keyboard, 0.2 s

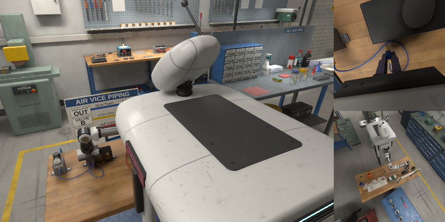R -435 831 948, -5 99 12, 91 0 41, 12. Base. Camera 880, 0 46 89, 100 0 0

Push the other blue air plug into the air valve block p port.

> d2 f1 w6 x12
